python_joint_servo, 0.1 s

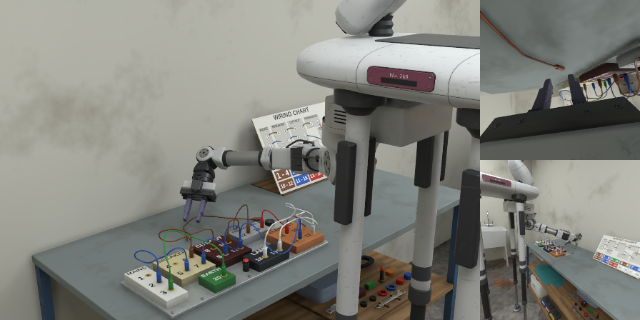R joints 38 74 -88 58 125 -94 77, 793 56 54, -40 66 -64, -85 -52 -1, 31. Torso joints 665. Base. Camera -566 1093 772, 70 -64 -30, -68 -73 -2
arm.servo_j([0.659, 1.296, -1.541, 1.008, 2.181, -1.632, 1.346])
arm.gripper.move(0.031)
torso.move(0.665)
base.move(0.000, 0.000, 0.000)

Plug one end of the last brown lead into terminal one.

arm.servo_j([0.682, 1.272, -1.558, 1.127, 2.147, -1.559, 1.416])
